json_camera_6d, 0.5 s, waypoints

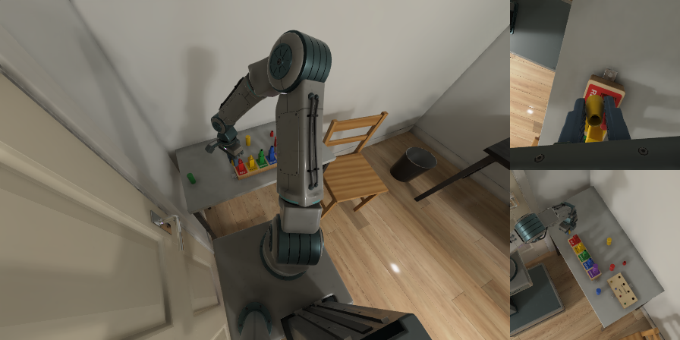R -98 -37 803, 7 63 78, -73 -50 47, 21. Base. Head -19 55. Camera 775, 0 -57 -82
{"arm": {"position": [-0.098, -0.037, 0.803], "rotation": [-0.684, 0.597, -0.419, -0.726, -0.500, 0.472], "gripper": 0.021}, "base": [0.000, 0.000, 0.000], "head": [-0.330, 0.966]}

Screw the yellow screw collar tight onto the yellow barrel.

{"arm": {"position": [-0.045, -0.087, 0.801], "rotation": [0.197, 0.805, -0.559, -0.970, 0.242, 0.007], "gripper": 0.017}, "base": [0.000, 0.000, 0.000], "head": [-0.330, 0.966]}
